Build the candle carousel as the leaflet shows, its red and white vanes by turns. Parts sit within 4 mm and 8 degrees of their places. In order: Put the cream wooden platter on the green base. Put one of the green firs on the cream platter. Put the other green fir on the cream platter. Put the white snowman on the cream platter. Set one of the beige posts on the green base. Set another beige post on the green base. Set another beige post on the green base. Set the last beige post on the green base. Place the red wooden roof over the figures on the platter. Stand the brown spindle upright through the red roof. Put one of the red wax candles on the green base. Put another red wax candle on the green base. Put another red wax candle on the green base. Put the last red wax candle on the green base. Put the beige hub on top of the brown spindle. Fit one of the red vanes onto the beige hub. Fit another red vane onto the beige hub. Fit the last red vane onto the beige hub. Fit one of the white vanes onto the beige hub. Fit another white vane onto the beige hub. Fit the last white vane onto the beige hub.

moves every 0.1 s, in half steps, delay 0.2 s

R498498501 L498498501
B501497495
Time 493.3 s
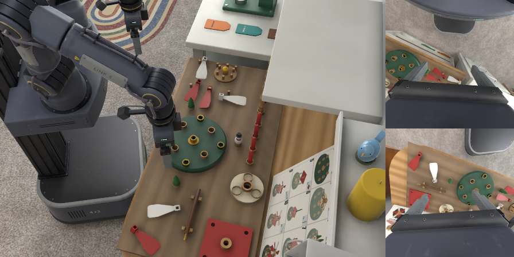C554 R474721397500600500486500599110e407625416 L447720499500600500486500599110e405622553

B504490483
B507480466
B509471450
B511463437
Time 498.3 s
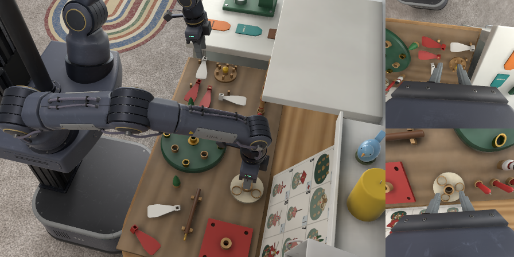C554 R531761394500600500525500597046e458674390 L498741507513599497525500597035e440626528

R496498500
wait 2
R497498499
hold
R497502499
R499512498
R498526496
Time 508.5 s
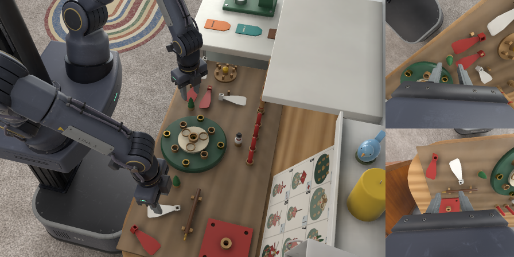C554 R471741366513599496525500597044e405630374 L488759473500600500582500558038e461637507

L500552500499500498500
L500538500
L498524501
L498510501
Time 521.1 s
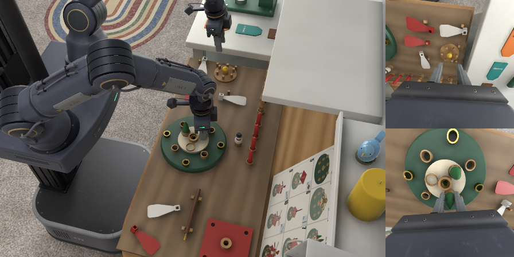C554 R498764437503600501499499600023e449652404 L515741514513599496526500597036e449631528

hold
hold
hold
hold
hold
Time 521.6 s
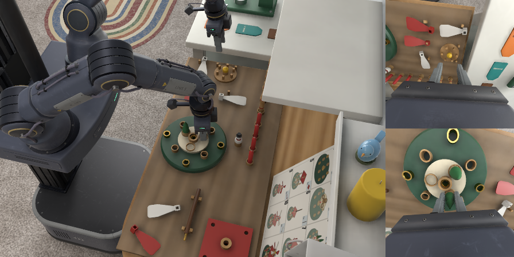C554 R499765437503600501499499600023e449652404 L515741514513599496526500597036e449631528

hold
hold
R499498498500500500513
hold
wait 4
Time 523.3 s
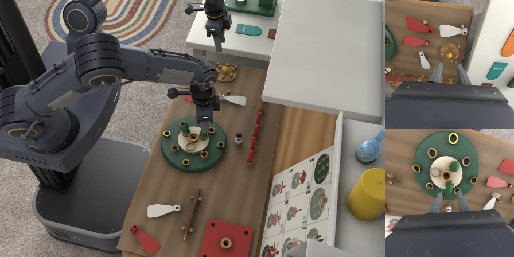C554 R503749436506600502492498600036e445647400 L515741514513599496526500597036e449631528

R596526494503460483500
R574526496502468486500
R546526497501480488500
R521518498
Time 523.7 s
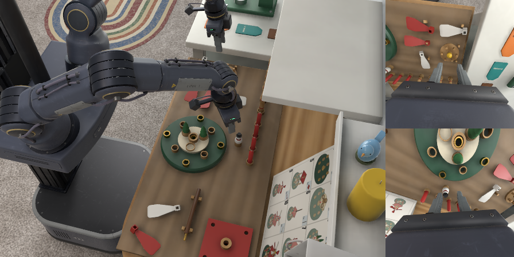C554 R523752435516598508463499593036e453659399 L515741514513599496526500597036e449631529

R507508501501498497500
hold
hold
hold
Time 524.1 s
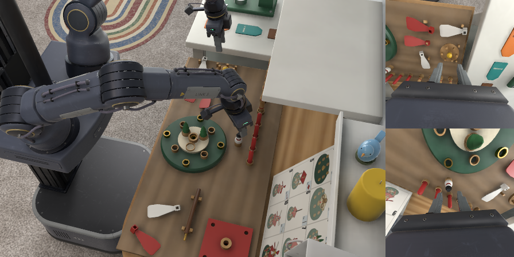C554 R528756435519598509457500590036e454662399 L515741514513599496526500597036e449631529

R498508496499500498503
R498520496
R498540496
R497554499
R497558499
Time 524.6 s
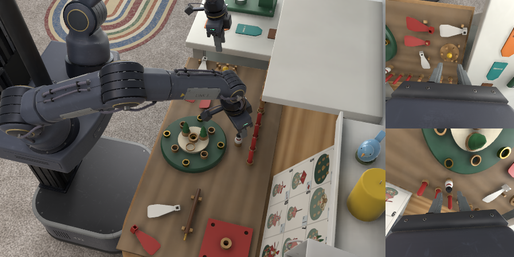C554 R528758435519598509457500590039e455663399 L515741514513599496526500597036e449631529

R497552499
R499538498500500500500
R499524498
hold
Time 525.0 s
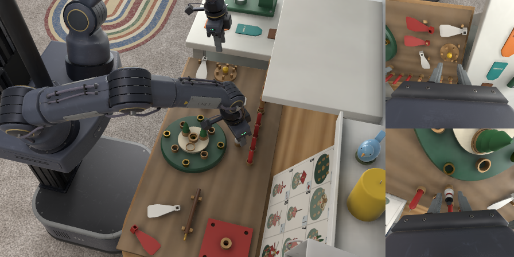C554 R528770435519598509457500590039e458669400 L515741514513599496526500597036e449631529

hold
hold
hold
R498498501500500500480
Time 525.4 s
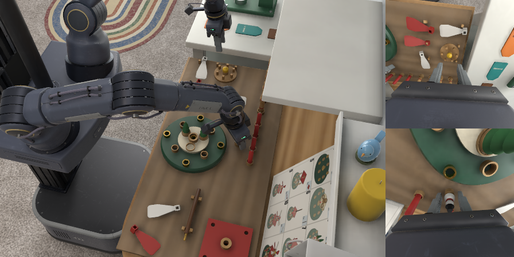C554 R528772435519598509457500590039e459670400 L515741514513599496526500597036e449631529

hold
hold
hold
hold
hold
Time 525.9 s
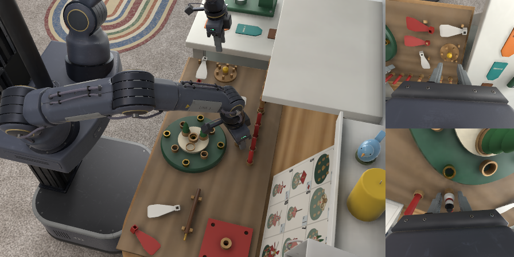C554 R528772435519598509457500590029e459670400 L515741514513599496526500597036e449631529

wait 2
R497496499
R492478497500498500500e494490487
R485456496500492500500
R462430492500480500500
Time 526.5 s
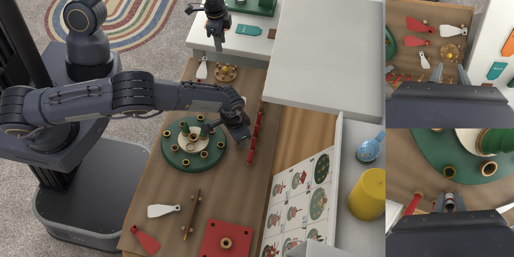C554 R527771435519598509457500590023e458669400 L515741514513599496526500597036e449631529

R436414488500470500500
R411410482499460503500
R394414480499454503500
R380436475501448502500
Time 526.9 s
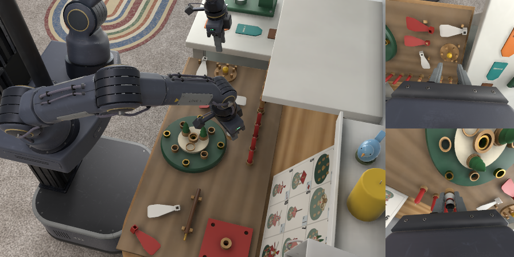C554 R516755433517598512440501580023e449656391 L515741514513599496526500597036e449631529

R377468474501448502500
R398522480501456502500
R429564489501470502500
R463572494
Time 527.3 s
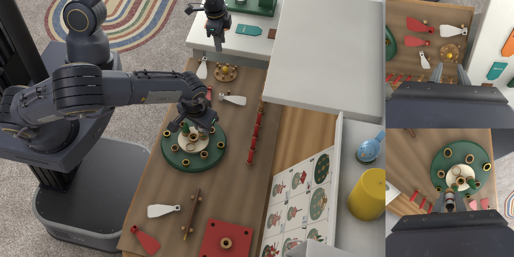C554 R493749428512598517417501556023e436646380 L514741514513599496526500597036e449631528

R485550496500496500500
R495526498
hold
R498500501
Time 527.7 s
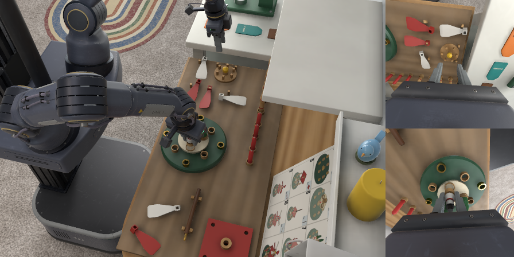C554 R489760427510598518414500550023e439650379 L515741514513599496526500597036e449631528

hold
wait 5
R497504499
R497510499501500502500
R497514499
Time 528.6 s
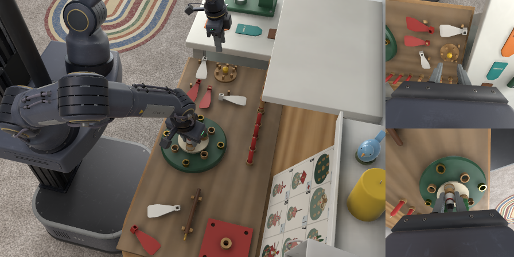C554 R489760427510598518414500550023e439650379 L515741514513599496526500597036e449631528

R499512498
R499512498
R497510499e506512495
hold
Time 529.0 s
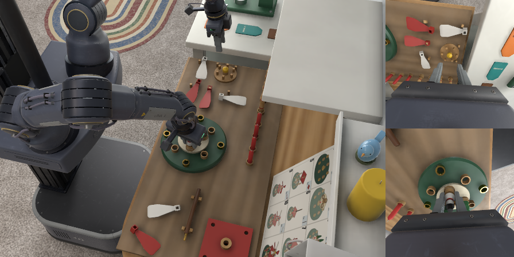C554 R489763427509598518414499550023e441651379 L515741514513599496526500597036e449631528

hold
hold
R499498498500500500514 L497498499500498500494
hold
hold
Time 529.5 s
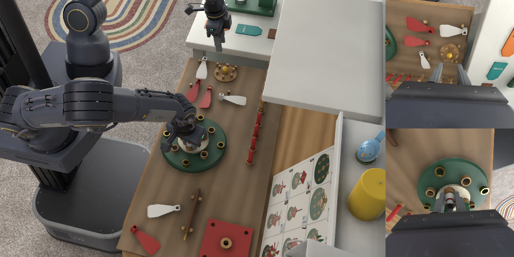C554 R489764427509598518414499550023e441653378 L515741514513599496525500597036e449631528

hold
hold
hold
hold
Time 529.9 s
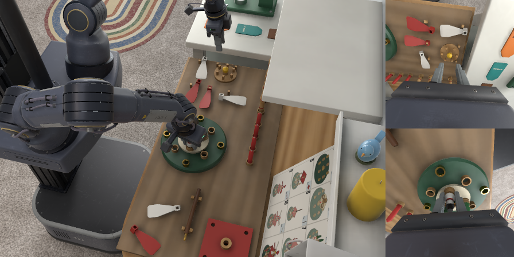C554 R489764427509598518414499550025e441653378 L515741514513599496525500597030e449631528

R498500501
R498490501 L504496491499504498500
R498472501 L515490477497506495500
R498450501 L533488454495512489500
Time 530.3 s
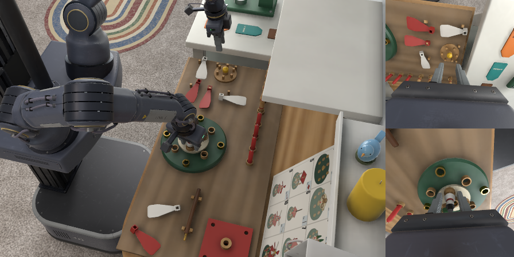C554 R489764427509598518414499550037e441652378 L515741513514599496526500597030e449631528

R497436499 L550488430493516486500
R495430487498508501500 L564494410489520483500
R491430464499522503500 L576496397490522480500
R486442436498540505500 L578500393489522479500
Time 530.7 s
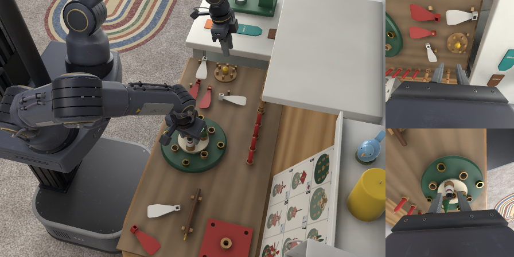C554 R489752426510598517415499552037e435646377 L525739500521597489536502593030e454633526

R479460405496556506500 L579502391491522478500
R476474386495566507500 L577506394491522478500
R474482381496566506500 L568510403492520479500
R473484379497566504500 L554512426494514483500
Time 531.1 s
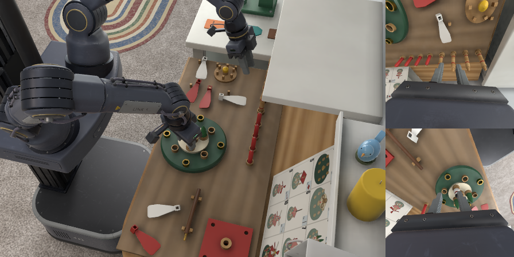C554 R485743409511599512438498578037e422638374 L541740479532592479550502587030e464640518

R475486378497564504500 L536512451496508488500
R473490379496564502500 L519508475498504492500
R475492378496566502500 L506504490498502496500
R476494389496562500500
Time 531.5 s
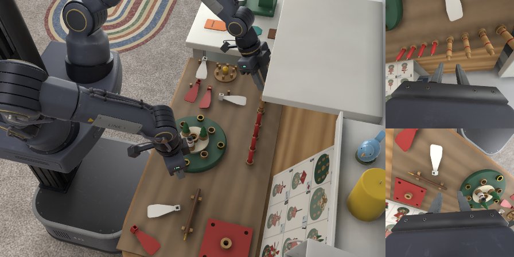C554 R480741385512599505479498598037e412634372 L549743467538589474556500583030e470646513

R479496401497556499500
R483500421497544499500
R487504444497528499500
R495504471499514498500
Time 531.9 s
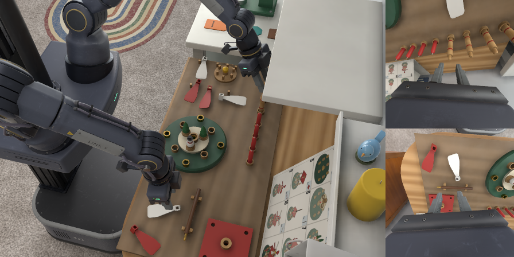C554 R476740366513599499516499599037e407633371 L549743467539588473557500582030e470646514

R496502488
hold
hold
hold
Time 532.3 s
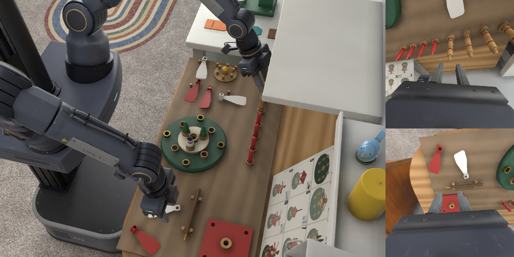C554 R475741360513599497526499597037e407633370 L549743467539588473557500583030e470646514

hold
hold
R499498503
L499498503
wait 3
L497506499
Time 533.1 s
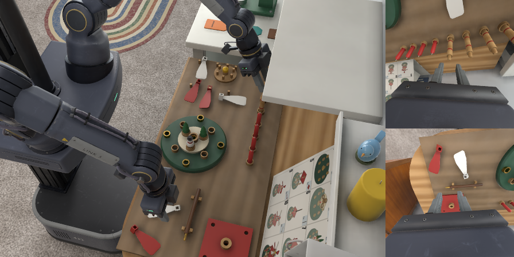C554 R475741360513599497525500597037e407633370 L549743467539588473557500583030e470646514

L498518496
L498534496502502499500
L500544500
L499548503
L499544503
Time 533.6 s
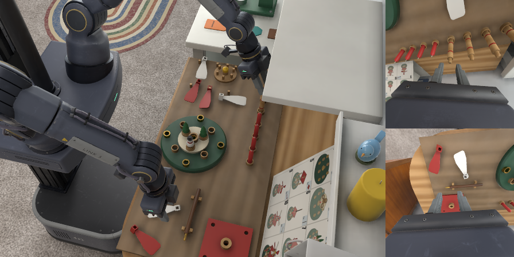C554 R475741360513599497525500597037e407633370 L549746466539588474557500582030e471647513

L498534501
L498520501
hold
L498500501
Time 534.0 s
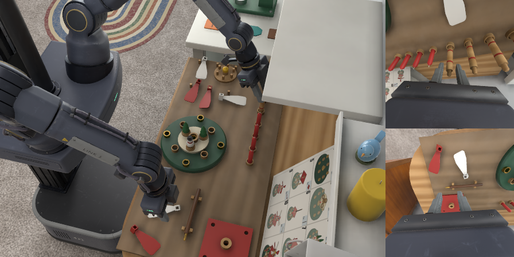C554 R475741360513599497525500597037e407633370 L549756466539588474557499582030e475652511

L498498501
hold
L498498501500500500480
hold
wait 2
